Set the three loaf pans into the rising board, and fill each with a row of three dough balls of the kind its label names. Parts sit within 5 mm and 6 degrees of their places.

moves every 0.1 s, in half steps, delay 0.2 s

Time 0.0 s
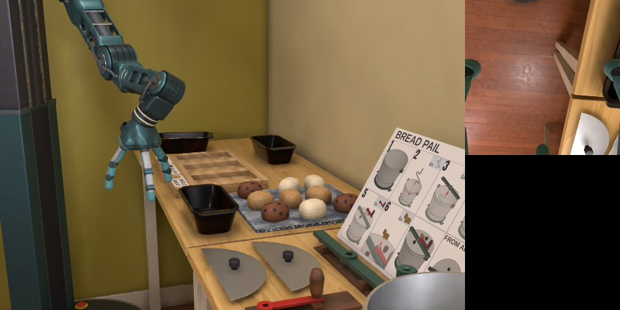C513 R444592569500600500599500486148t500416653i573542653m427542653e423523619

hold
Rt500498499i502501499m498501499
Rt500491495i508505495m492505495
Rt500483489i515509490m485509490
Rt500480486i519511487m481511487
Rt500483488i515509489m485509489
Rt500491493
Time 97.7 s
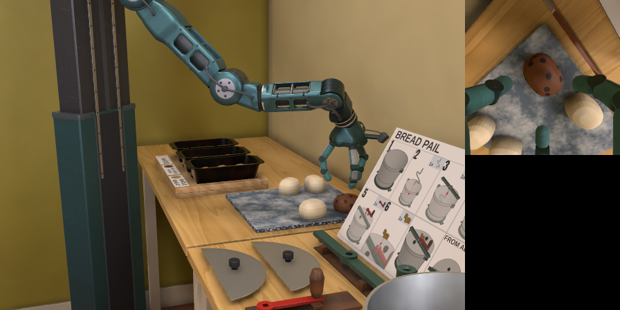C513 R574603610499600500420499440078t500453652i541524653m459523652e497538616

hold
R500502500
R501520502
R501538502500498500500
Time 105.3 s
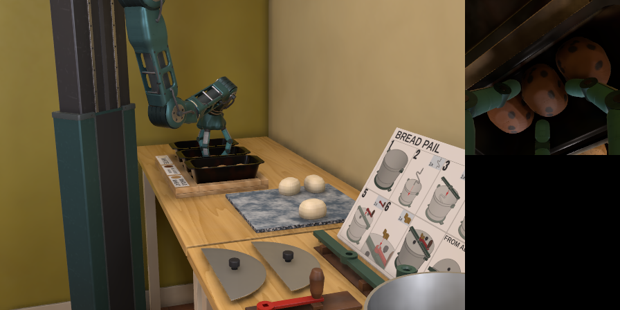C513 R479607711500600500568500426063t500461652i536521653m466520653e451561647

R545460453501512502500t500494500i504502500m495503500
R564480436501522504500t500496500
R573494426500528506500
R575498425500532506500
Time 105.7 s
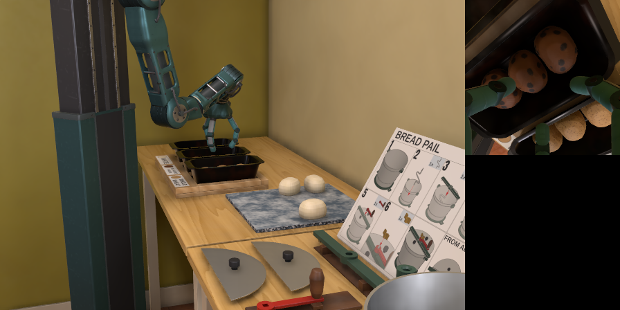C513 R488598702499600501560502420075t500454652i540523653m461523653e453561645

R573500428500532504500
R571500427498532505500
R571500427498532505500
R573500428500532504500
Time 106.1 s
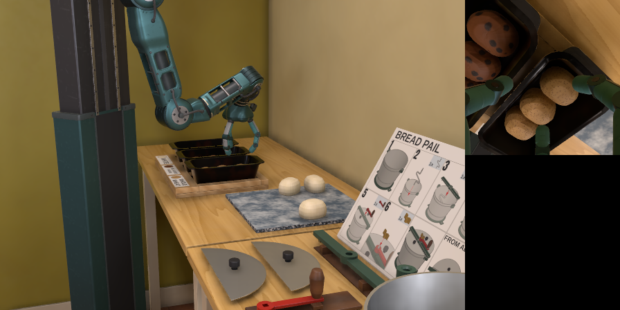C513 R504598685494600502540505408078t500453652i541524653m459523653e457560640

R575500427500532504500
R573500426498532505500
R571500427496532506500
R573502428498532505500
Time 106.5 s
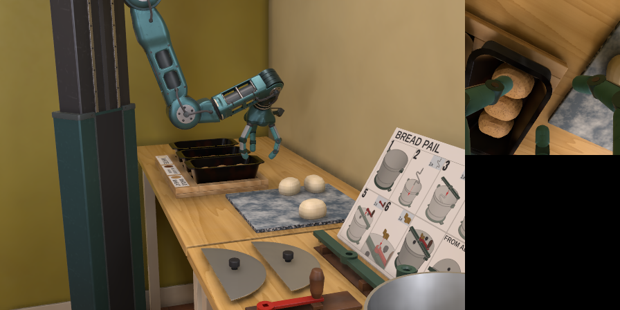C513 R520598669490599504516506401078t500453652i541524653m459523653e465559637

R572508430498528505500
R567514432497524503500
R549522450498516501500
R530526467498506501500
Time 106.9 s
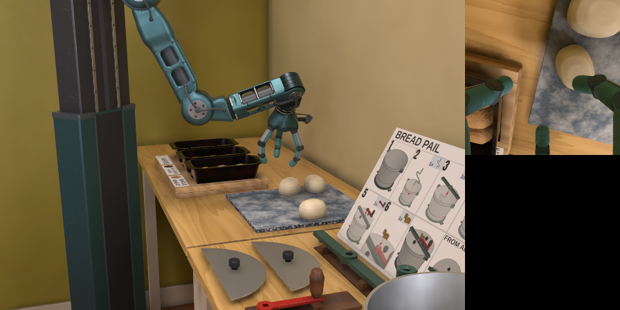C513 R536600652487599505493504400078t500453652i541524653m459523653e476554632

R514518486
hold
R500500500
hold
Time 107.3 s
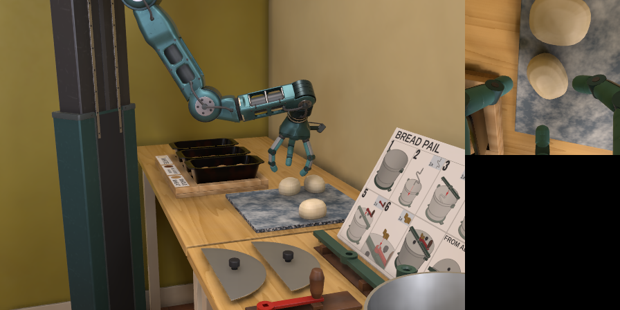C513 R539604650486599505492504400078t500453652i541524653m459523653e480553631

R500504500
R500520500
R501538502
R501544502
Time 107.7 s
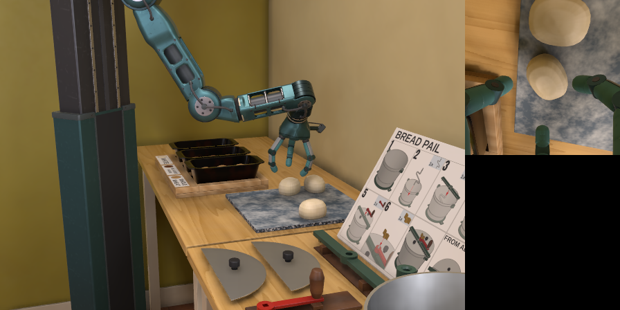C513 R539605650486599505492504400078t500453652i541524653m459523653e479553631

R502540499t500502500i498499500m501499500
R502532499t500503500i496498499m504498499
R500522500t500501500i498499500m501499500
R500512500
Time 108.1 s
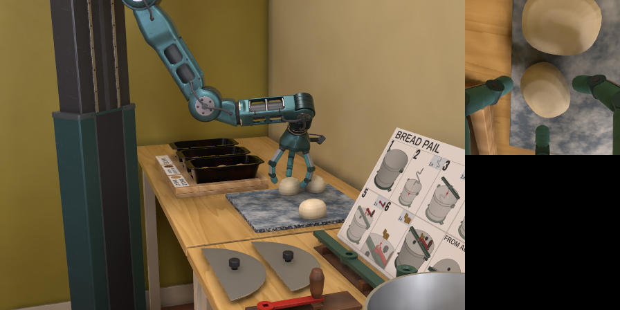C513 R539615650486599505492504400073t500455652i539522652m461522652e480553631

hold
R500500500
Rt500503500i498499500m503498500
R498500501500498500500t500508500i493496500m508496500
Rt500512500i490494500m511494500
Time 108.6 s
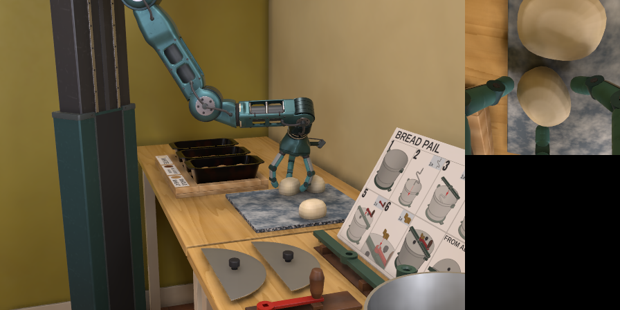C513 R539616650486599505492504400073t500455652i539522652m461522653e480553631

Rt500502500i498499500m502499500
Rt500503500i496497499m505497499
Rt500504499i495497499m505497498
R502498499
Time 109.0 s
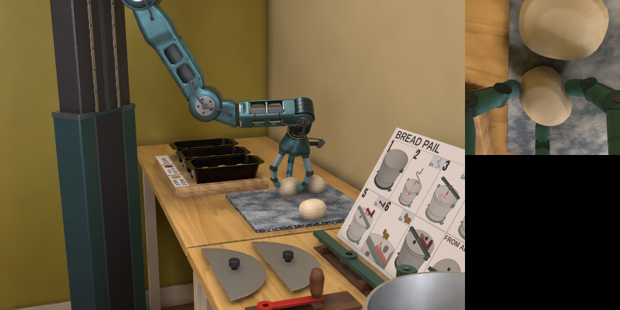C513 R539616650486599505493504400060t500461653i534519653m467519653e480553631

R502490499
R500480500
R500464500
R500450500
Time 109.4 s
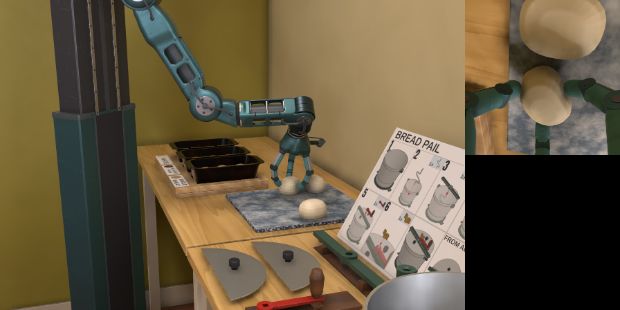C513 R539614650487599505492504400055t500464652i531518653m469518652e480553631

R500444500
R500450500
R500468500
hold
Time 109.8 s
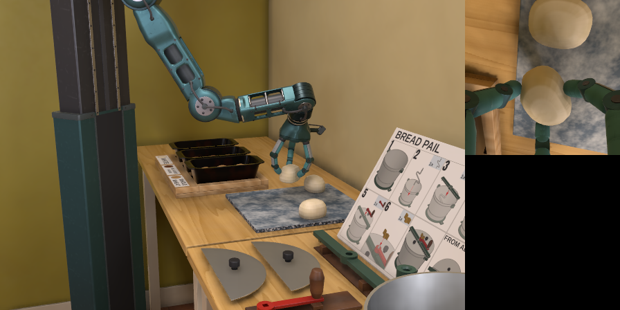C513 R539603650487599505493504400055t500464652i531518652m470518652e480553631

hold
hold
R490474508
R478452521500498500500
R457452546500490500500
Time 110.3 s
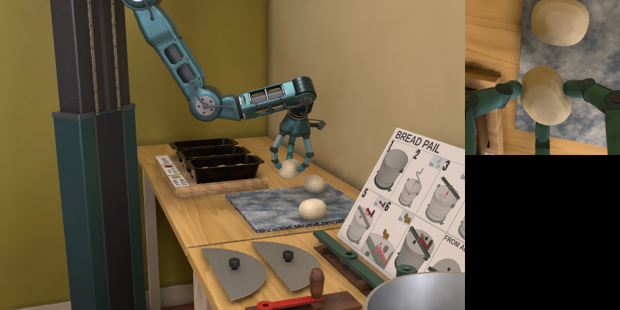C513 R539601650486599505492504400054t500465652i531518652m470517652e480553631

R438466568500484500500m503498500
R426482577500480500500
R423492580500476500500
R423498580502474499500i496498499
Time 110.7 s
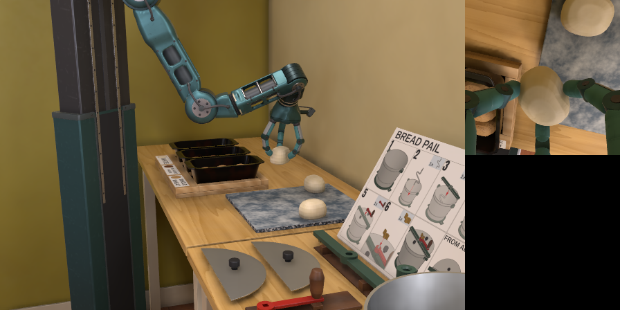C513 R529592661487599503501504400054t500465652i531518652m470517652e473556636

R425500579502476499500t500503500m503498499
R425500579500476500500
R425498579500474500500
R425500579501474502500i496498499
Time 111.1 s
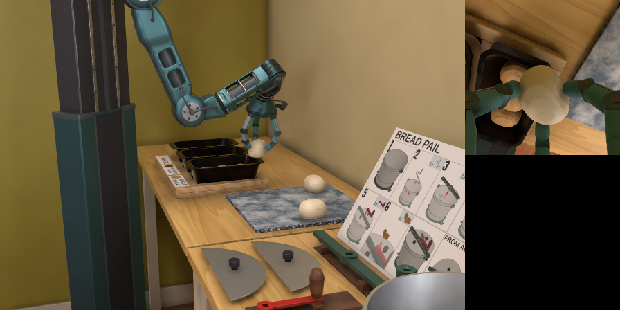C513 R512592679488599501519503402053t500465652i530518652m471517652e464559641

R426500581501476502500t500503499m504498499
R426500581503476501500
R425498579503476501500
R425498579501476502500
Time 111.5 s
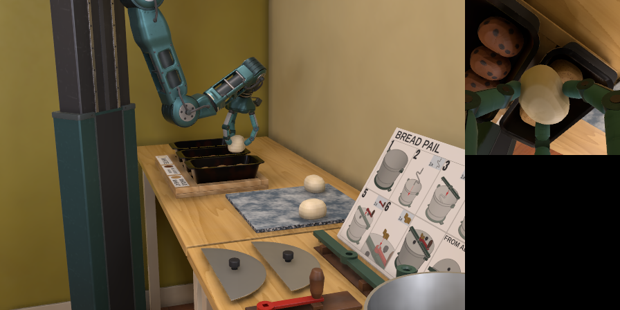C513 R496592696487599498538503407052t500466652i530517652m471517652e459559647

R425498579501476502500
R426500581501474502500
R425500579501474502500i496498499
R425498579503476501500
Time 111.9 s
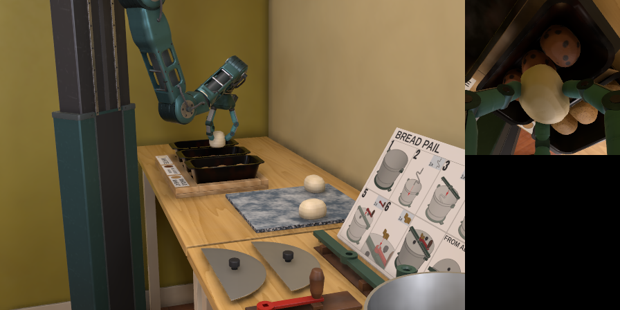C513 R479592713487599495554503416051t500466652i530517652m472516652e457558655

R425500579503478501500
R427510579501482502500
R433524572501486502500
R454552549
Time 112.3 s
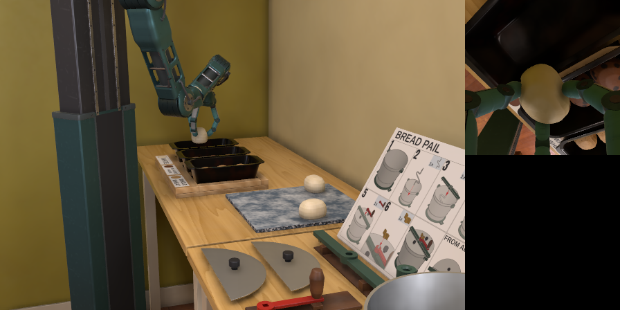C513 R463592731488599493569503427050t500466652i530517652m472516652e455554667

R479572523503496501500
R493566505
R500548500
R502534499
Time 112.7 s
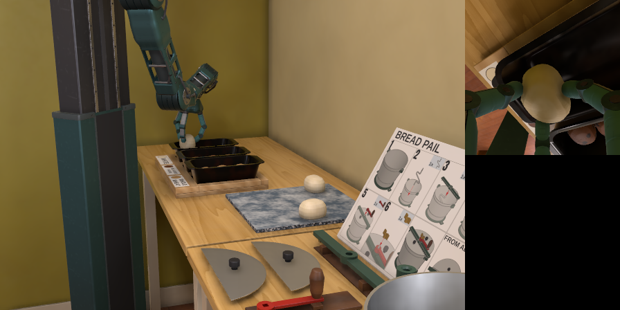C513 R455604740488599492573504431050t500466652i530517652m472516652e453553670

R502526499
R501514497t500501500i498499500m501499500
Rt500498500i501500500m498501500
Rt500497500i502501500m496502500
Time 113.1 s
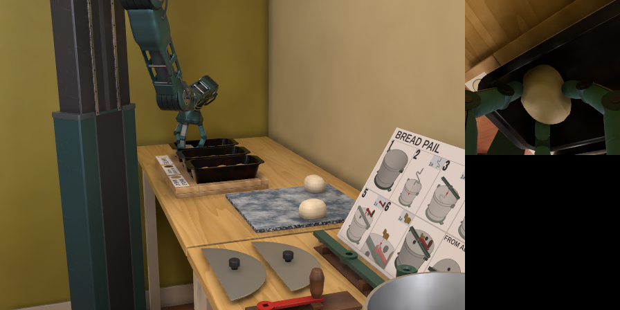C513 R455611740487599493573504431050t500467652i529517652m472516652e453553670

R500498500t500497500i502501500
Rm497502500
hold
Rm498501501
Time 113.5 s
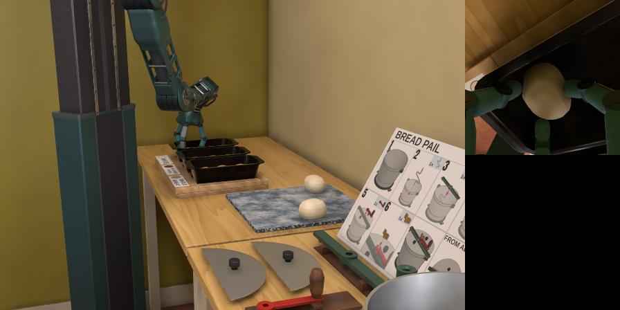C513 R455611740487599493572504431056t500463652i531518653m469518652e453553670

hold
hold
R500480500t500499500i501501500m498501500
R501460497t500497501i503502500m497502500
R514446491500502500500t500492501i508504500m493504500
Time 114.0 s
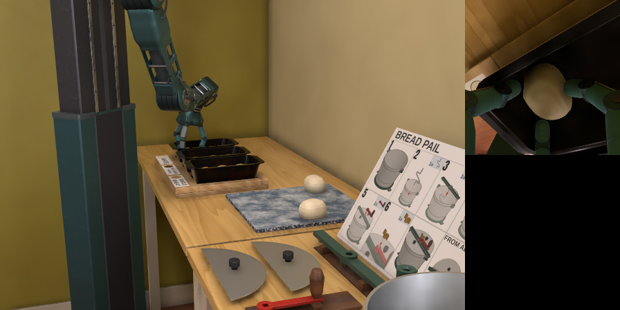C513 R455610740487599493572504431058t500463652i532518653m467519653e453553670

R528444477499504498500t500498500i502501500m499501500
R550458458499508498500t500494500i505503500m496503500
R572480441500512496500t500495500i504503500m496502500
R582494433500518496500t500495500
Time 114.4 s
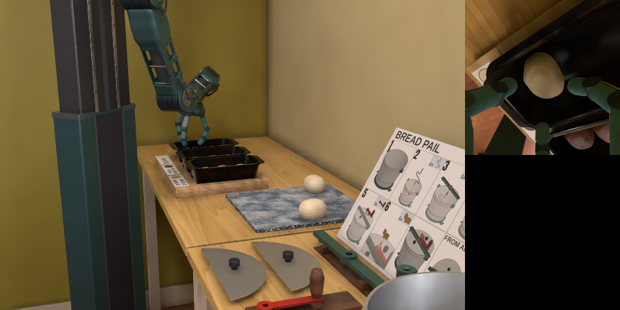C513 R459600737488599494571504430068t500458653i536521653m463521653e454554666

R582498433500522494500
R582500433502524493500
R580500434501526491500
R581500431501526491500
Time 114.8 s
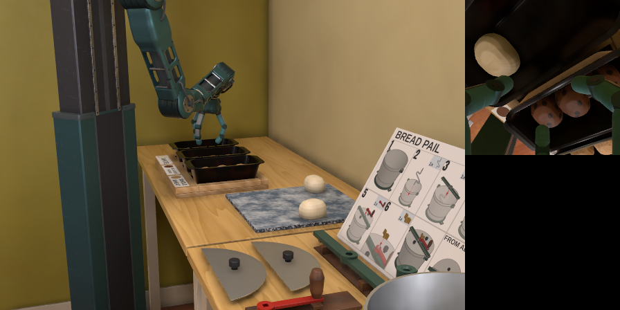C513 R477598722491600496560502420077t500453653i540523653m460523653e457557656

R582500433502524493500
R582502433504524492500
R582500433504526492500
R582500433504526492500
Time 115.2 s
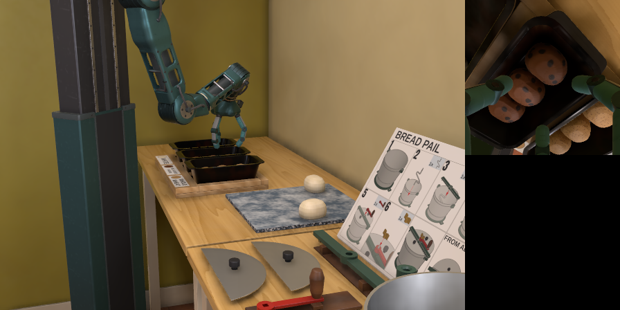C513 R494598708496600500544502410077t500453653i541523653m459523653e458559648

R582500433504526494500
R580500434502526495500
R582500433502524495500
R582500433504524494500
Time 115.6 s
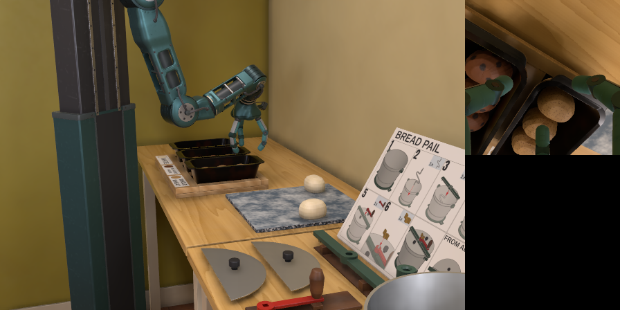C513 R514598691501600504523503403077t500453653i541523653m459523653e461559643

R582500433506526493500
R582500433504526494500
R582500433504526494500
R583500435506526493500
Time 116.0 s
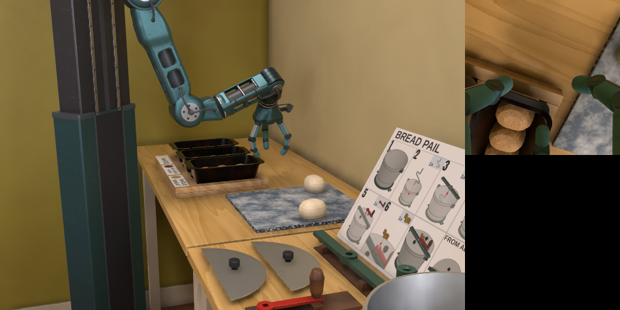C513 R530598678505600507507507400077t500453653i541523653m459523653e468558639

R583502435506524493500
R580506434505520496500
R575512438503514497500
R557522453501508497500
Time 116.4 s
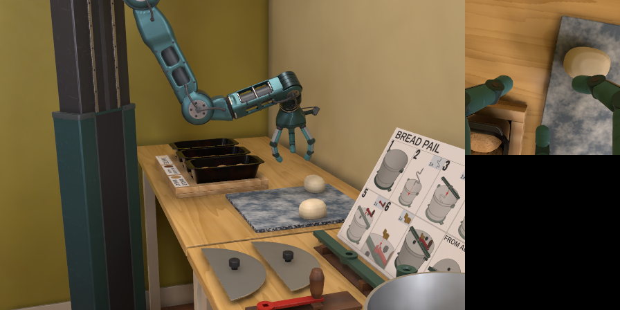C513 R548599664510599510489511401077t500453653i541523653m459523653e477554634

R536528470
R514520486
hold
hold
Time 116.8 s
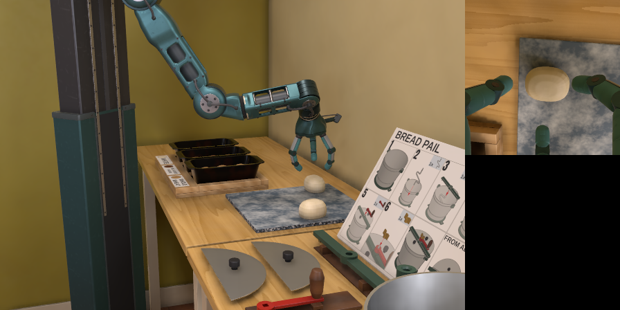C513 R559604654511599511484513402077t500453653i541523653m459523653e484550631

R501500502500502500500
R500500500
R500500500500500500500
R500502500
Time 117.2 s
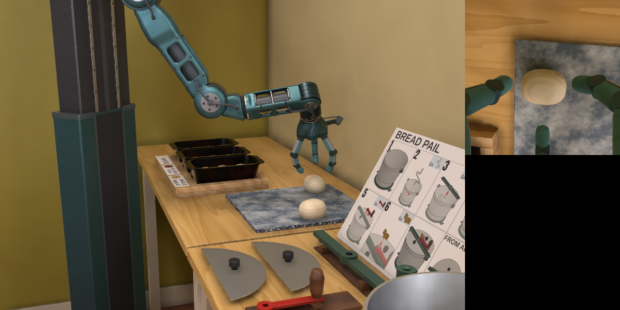C513 R559604655512599511483513402077t500453653i541523653m459523653e483551631

R501520502500498500500
R501538502
R503542501
R503538501t500501500i499500500m501500500
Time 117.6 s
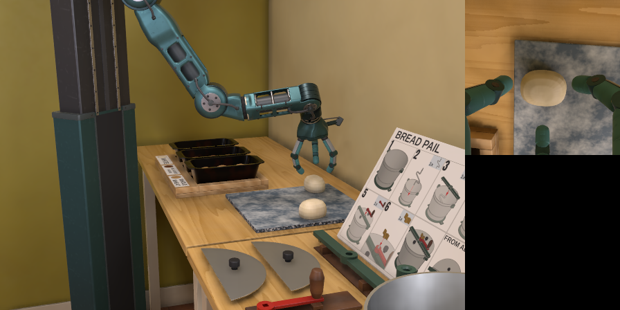C513 R559607655511599511484512402077t500453653i541523653m459523653e484550631

R500532500t500504499i496498499m504498499
R500524500t500502500i499499500m501499500
R500512500
hold
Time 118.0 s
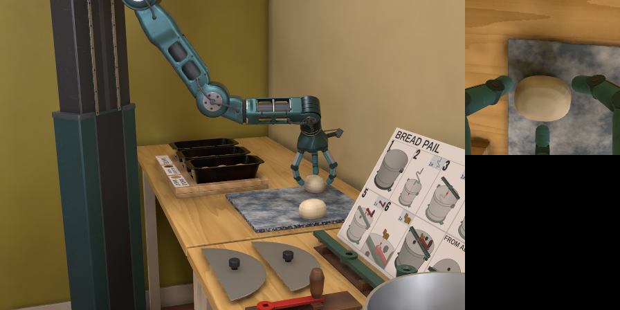C513 R559615655511599511484512402073t500455652i539522652m461522652e485550631

hold
Rt500503500i497499500m503498500
Rt500509500i493496500m508496500
Rt500513500i489494500m511494500
Rt500502499i498499499m502499499
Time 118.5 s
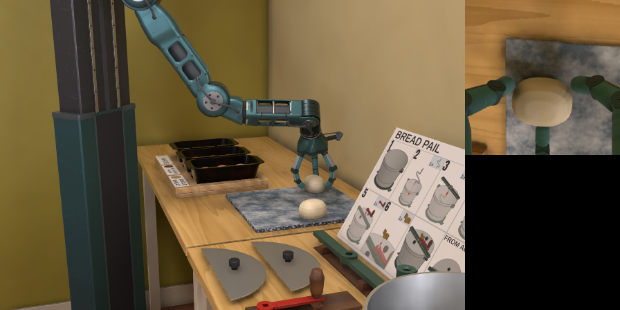C513 R559616655511599511484512402071t500456653i538522653m462522653e485550631

Rt500504499i495497499m505497499
Rt500505499i495497499m506497499
hold
R500490500m505497499
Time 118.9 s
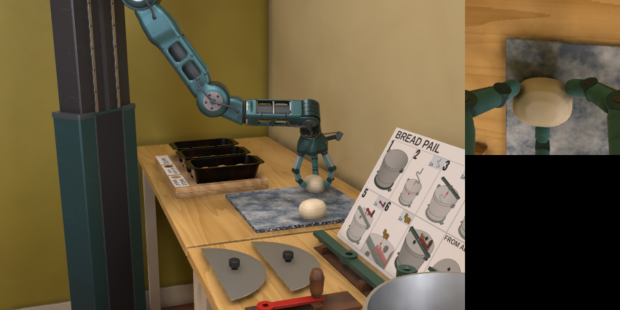C513 R559616655511599511484513402057t500464652i532518652m468518653e485550631

R500478500
R500464500500498500500i496498499
R500450500
R499444498t500503499
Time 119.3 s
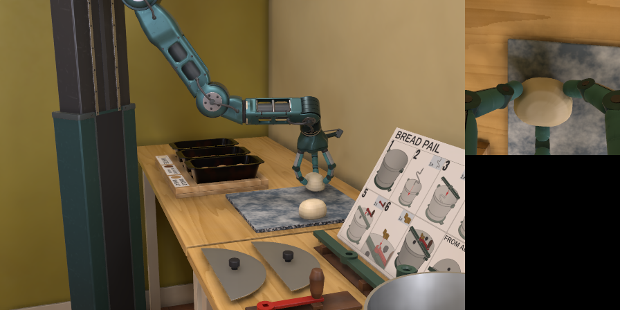C513 R559611655511599511484513402054t500465653i531518652m469518653e484550631

R499450498i496498499
R500470500
hold
hold
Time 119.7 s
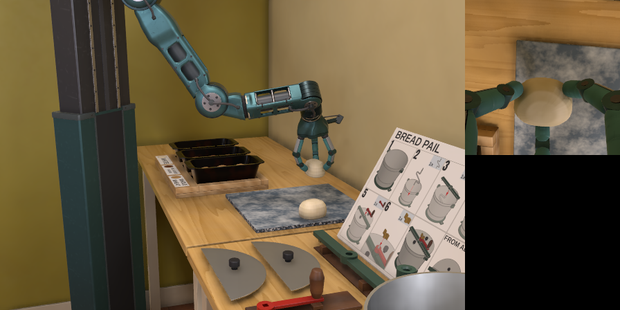C513 R559602655511599511485512402053t500466652i530517652m469518653e484550631

hold
R493474509
R482452522
R462452546
R442466568m504498499
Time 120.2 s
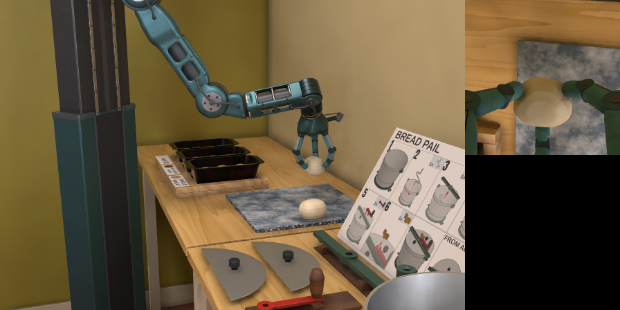C513 R558596657512599511485513402052t500466652i530517652m470517653e483551632

R435480582
R433490585
R433496585
R433500583
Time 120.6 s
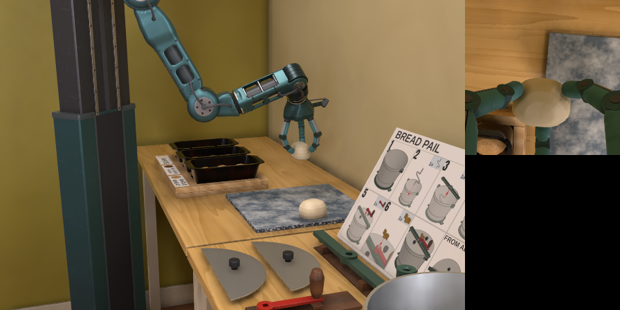C513 R547592671512599511485512402052t500466652i529517652m470517653e473556638

R433500583m504498499
R433500583
R433500583
R432500585
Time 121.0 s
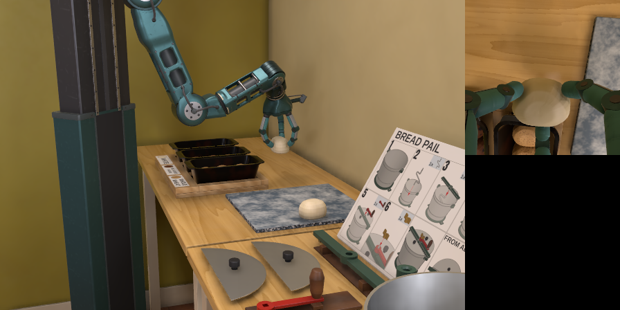C513 R532592690511599510485512402051t500466652i529517652m470517652e464558643

R432500585
R433498583
R433498583
R433498585
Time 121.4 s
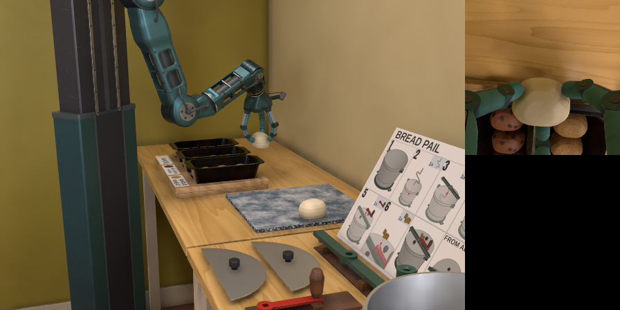C513 R517592708511599510485512402051t500466652i529517652m471517652e458559648

R433498585
R433500583t500503500
R433500583
R433500583
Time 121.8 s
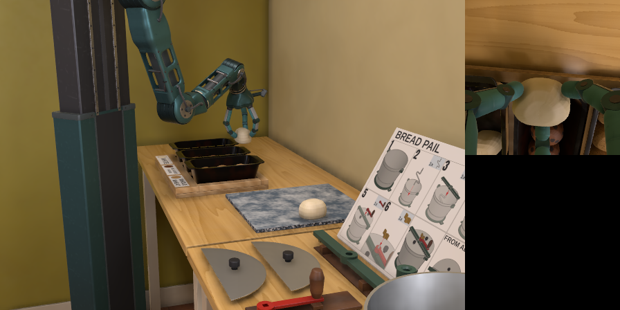C513 R503592727512599510485512402051t500466652i529517652m471517652e455558655

R436512579t500503499i497498499m504498499
R440528574
R461552549
R482572522
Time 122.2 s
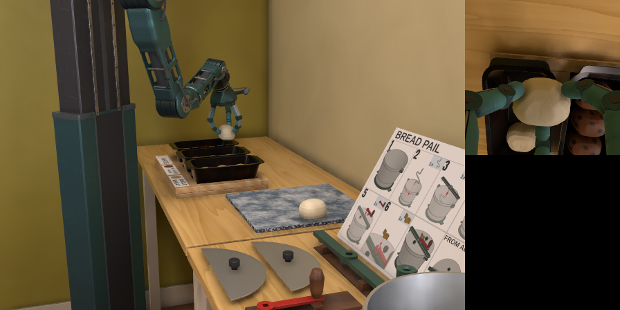C513 R489594745511599510485512402050t500468652i529517652m471517652e453555664

R495566504
R501544497
R501530497
R501526497500502500500
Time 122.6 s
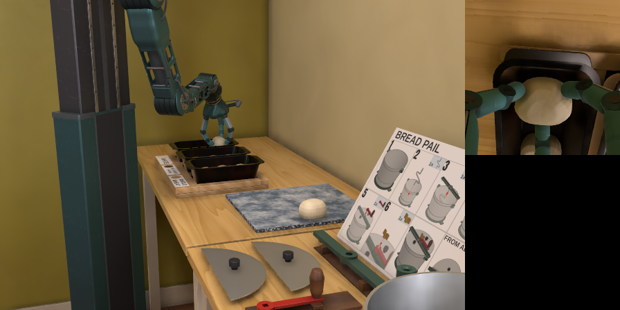C513 R485607750511599510485512402049t500468652i529517652m471517652e452555665

Rt500501500i498499500m502499499
R500504500t500497500i501501500m499501500
Rt500496500i503502500m497502500
Rt500496500i503502500
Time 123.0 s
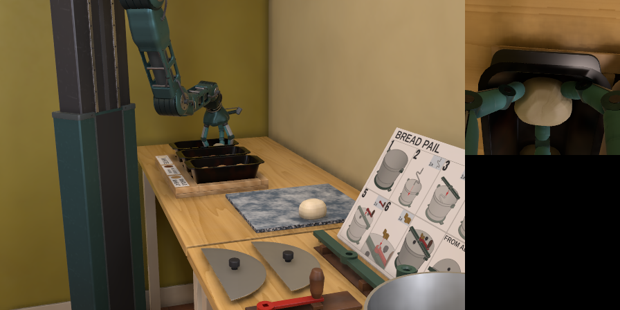C513 R485611749511599510484512402050t500468652i529517652m471517652e452555664

Ri504502501
hold
hold
R500480500t500497500i504503500m497501500
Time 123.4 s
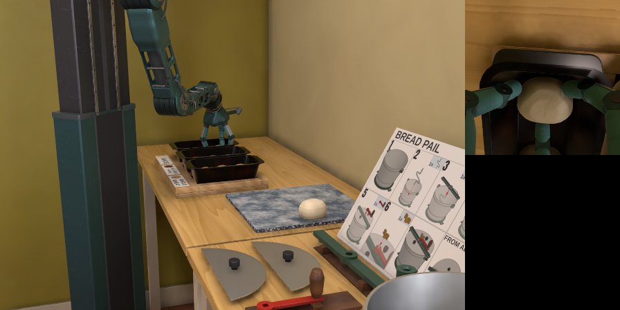C513 R485611749511599511484512402057t500463652i532518653m468518652e452555664

R501458497
R507444485t500492500i507504500m493504500
R515442465t500498500i501501500m498501500
R527458436501502502500t500494500i505503500m494503500
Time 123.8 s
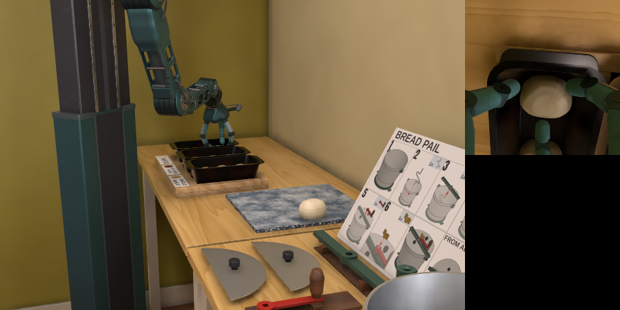C513 R485606749511599511484512402063t500461652i535520653m466520652e452556664

R540480413499504503500t500495500
R544494400497506503500
R546498400498508505500t500498500m498501500
R544502400498510505500
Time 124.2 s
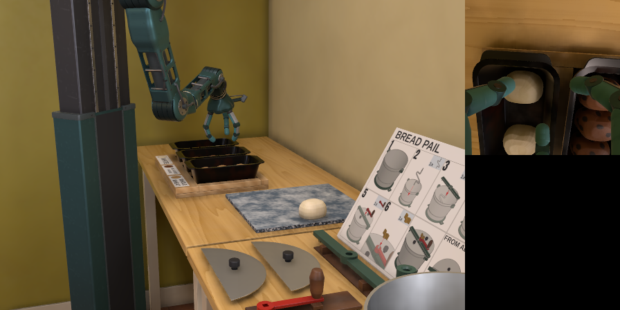C513 R492598734510599511482512402076t500454652i540523653m461523653e451559653

R544502400498510505500
R544500400498510505500
R545500402498510505500
R546500400498510505500
